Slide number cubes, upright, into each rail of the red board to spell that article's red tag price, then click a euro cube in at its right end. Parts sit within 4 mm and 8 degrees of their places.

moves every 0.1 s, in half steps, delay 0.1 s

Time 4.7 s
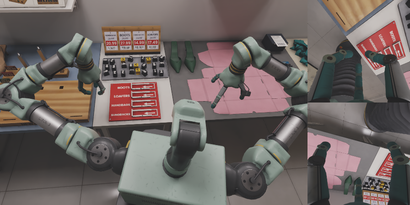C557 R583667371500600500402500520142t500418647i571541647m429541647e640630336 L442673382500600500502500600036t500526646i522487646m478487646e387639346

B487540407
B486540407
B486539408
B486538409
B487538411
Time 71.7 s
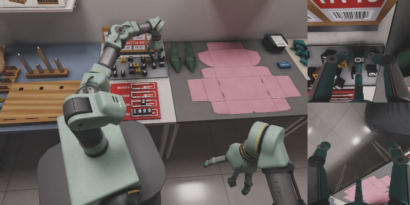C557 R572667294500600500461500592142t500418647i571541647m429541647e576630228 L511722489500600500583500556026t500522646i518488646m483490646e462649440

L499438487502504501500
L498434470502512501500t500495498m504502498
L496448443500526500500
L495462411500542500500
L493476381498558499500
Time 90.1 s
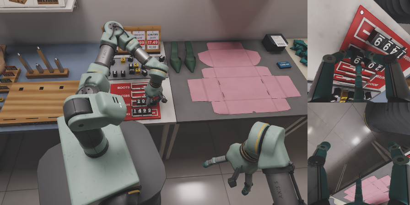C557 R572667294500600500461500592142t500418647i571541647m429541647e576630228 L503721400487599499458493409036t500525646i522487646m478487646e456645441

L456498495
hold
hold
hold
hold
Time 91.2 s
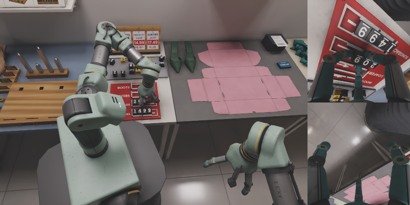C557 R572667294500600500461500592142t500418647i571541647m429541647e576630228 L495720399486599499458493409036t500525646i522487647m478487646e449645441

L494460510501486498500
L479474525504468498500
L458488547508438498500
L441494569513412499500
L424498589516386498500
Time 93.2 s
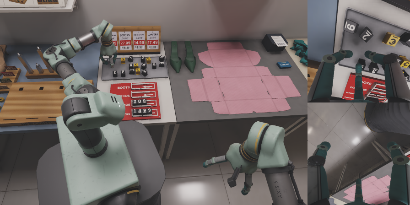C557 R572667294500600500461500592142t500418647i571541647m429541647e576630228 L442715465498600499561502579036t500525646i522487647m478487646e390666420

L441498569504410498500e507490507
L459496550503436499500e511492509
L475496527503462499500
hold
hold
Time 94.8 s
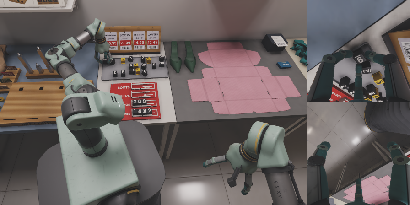C557 R572667294500600500461500592142t500418647i571541647m429541647e576630228 L430723479500600500500500600036t500525646i522487647m478487646e391667420

Lt500497500i496502500m503502500
hold
Lt500497500i496502500m504502500
Lt500497501i496503500m504502500
Lt500501501i499501500m500501500
Lt500497499i495503498m504503498
Lt500494497i491505496m508505496
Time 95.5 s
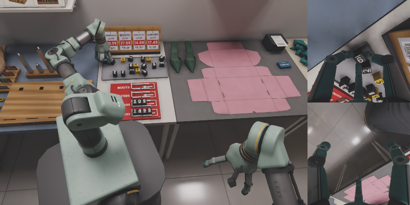C557 R572667294500600500461500592142t500418647i571541647m429541647e576630228 L430722479500600500500500600030t500523647i519489647m480489647e391667420

Lm508504496
L498482499t500493497i491505496m509504496
L498456499m509504497
L504438493500508500500t500494498
L512436484500522500500
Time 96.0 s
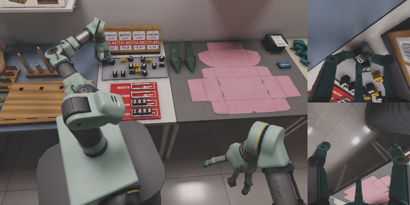C557 R572667294500600500461500592142t500418647i571541647m429541647e576630228 L430720479500600500500500600027t500521646i518490647m481489646e391667421

L528448468500546500500e500478504
L545462453500574500500e497484501
L559476438500600500500e497488501
L569486426500622500500e499486502
L577494417499634497500e502484504
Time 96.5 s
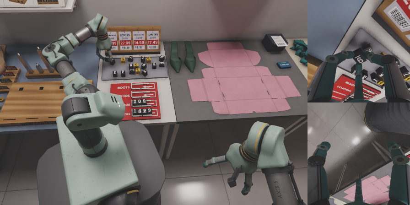C557 R572667294500600500461500592142t500418647i571541647m429541647e576630228 L437712472500600500539500592027t500522646i518490647m481489646e390662421

L581496412499642497500e506484506
L583498411499644497500e514486511
L582498410501644498500e516482515
L583498411501644498500e525480521
L582500410500644500500e533480526
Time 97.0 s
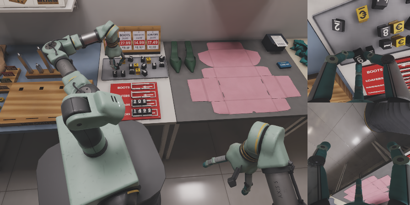C557 R572667294500600500461500592142t500418647i571541647m429541647e576630228 L453712457501600501597499523027t500522646i518490647m481489646e391659422

L583498411500644500500e540480530
L582498413500644500500e549482534
L582498413501644498500
L583498411501644498500
L582498410501644498500
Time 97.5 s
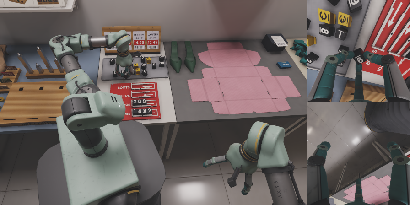C557 R572667294500600500461500592142t500418647i571541647m429541647e576630228 L469712440501600501575500434027t500522646i518490647m481489646e398656427

L582498410501642498500
L582498410501642498500
L582498413501644498500
L582498413503644499500
L583498411503644499500
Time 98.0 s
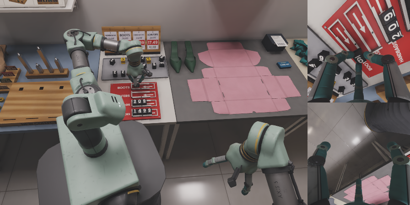C557 R572667294500600500461500592142t500418647i571541647m429541647e576630228 L485712424502600500490501401027t500522646i518490647m481489646e413652435

Re500500500 L583498411503644499500e625482531
L583498411503644499500
L577498417503636499500
L570498424503624499500
L555498436503602499500
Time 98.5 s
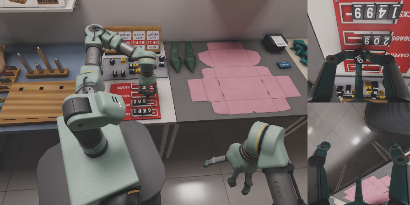C557 R572667294500600500461500592142t500418647i571541647m429541647e576630228 L501712408502600501414502450027t500522646i518490647m481489646e436649441

L543498452501576498500
L527496470500550500500
L514496483
hold
hold
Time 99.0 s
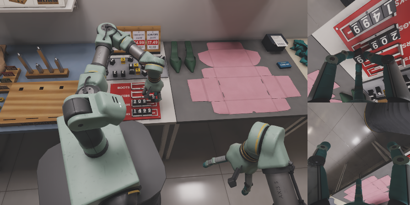C557 R572667294500600500461500592142t500418647i571541647m429541647e576630228 L509712400502600500400502491027t500522646i518490647m481489646e450647441

hold
L501514498500504500500
L504528498501506503500
L502538497501508503500
L501538498
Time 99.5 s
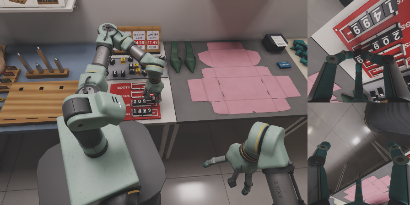C557 R572667294500600500461500592142t500418647i571541647m429541647e576630228 L509714400502600500400502493027t500522646i518490647m481489646e451648441

L497526498
L497516498
L497510498
L497510498
L498508499
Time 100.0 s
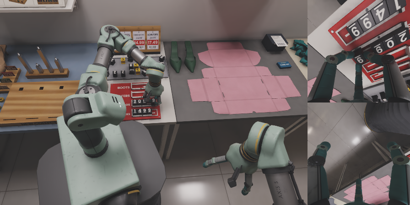C557 R572667294500600500461500592142t500418647i571541647m429541647e576630228 L509720400501600500400501495027t500522646i518490647m481489646e453650441

Li492503497
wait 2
Lt500495498i494503497m507503497
Lt500498499i498501499m502501499
Lt500501500i501500500m499500500
Lt500502500i502499500m498499500
Lt500503500i502499500m497499500
Li502499500m498499500
Li502499500
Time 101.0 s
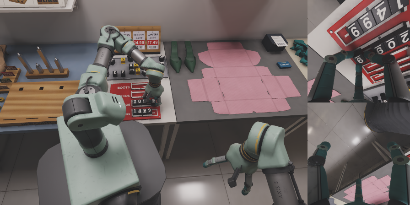C557 R572667294500600500461500592142t500418647i571541647m429541647e576630228 L509721400501600500400501495031t500524646i520488647m479488647e453650441

Lt500501500i502499500m499499500
L499496497
L499480497
L499466497500498500500
L498464499499486502500
L498474499500470504500
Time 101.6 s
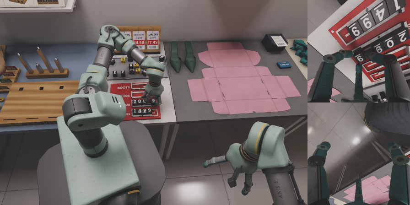C557 R572667294500600500461500592142t500418647i571541647m429541647e576630228 L509719400501600500400501495036t500525646i522487647m477487647e453650441

L498486499500444507500
L498494499501420510500
L498494499503398514500
L498494499505386515500
L498494499507386514500
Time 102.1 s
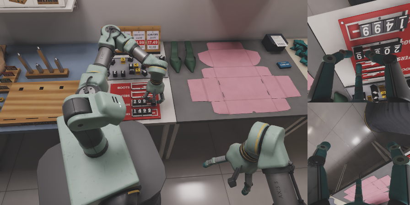C557 R572667294500600500461500592142t500418647i571541647m429541647e576630228 L509716400495600500412496453036t500525646i522487647m477487647e454649441

L498494499507396514500
L498496499507418512500
L498500499506442509500
L498520499504466505500
L497538498
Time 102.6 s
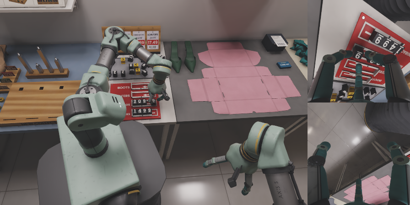C557 R572667294500600500461500592142t500418647i571541647m429541647e576630228 L508716400487599499454493412036t500525646i522487647m477487647e458651441

L491538496
L481526497
L469510497
L460502496
L458498495
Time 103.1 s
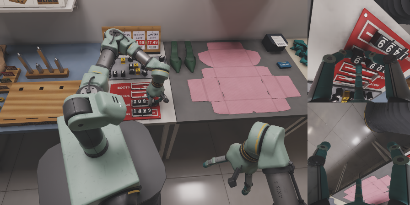C557 R572667294500600500461500592142t500418647i571541647m429541647e576630228 L506721400487599499458493409036t500525646i522487647m477487647e457654441

L461498494501500503500
L472498496
hold
hold
hold
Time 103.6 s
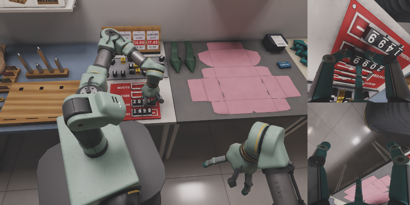C557 R572667294500600500461500592142t500418647i571541647m429541647e576630228 L500722399486599499458493409037t500525646i523487647m477487647e452654441

hold
hold
Li498501500
hold
hold
Li497501499
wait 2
L501488498
L504478498
L506462499i497502499
Re501500503 L503454502e503474499
L496460514501494498500
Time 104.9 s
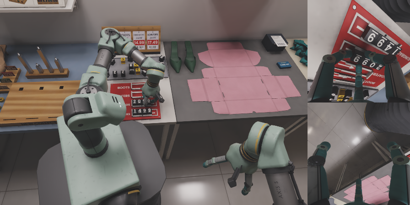C557 R572667294500600500461500592142t500418647i571541647m429541647e576630228 L500720399486599499458493409036t500525646i523487647m477487647e453653441

L486472534502484497500
L472486563505470496500i501499500
L458494592506456494500
L447498620507444493500
L439502636508436491500
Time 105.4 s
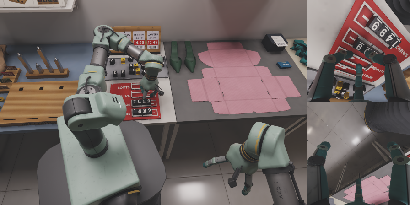C557 R572667294500600500461500592142t500418647i571541647m429541647e576630228 L498714407488599499469495405035t500525646i521488646m477487647e444650441

L435502646508432491500
L431502648508430491500i501500500
L430500650506430490500
L431500648506430490500
L436500637505436492500
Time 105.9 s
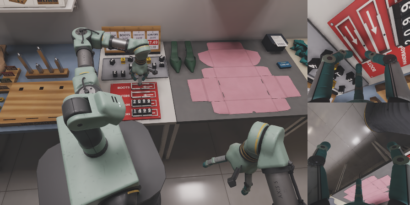C557 R572667294500600500461500592142t500418647i571541647m429541647e576630228 L486715434494600499513499401036t500525646i522487646m477487647e419652437

L444500621504442493500
L458500592503456495500
L471498564503468495500
L482496536
hold
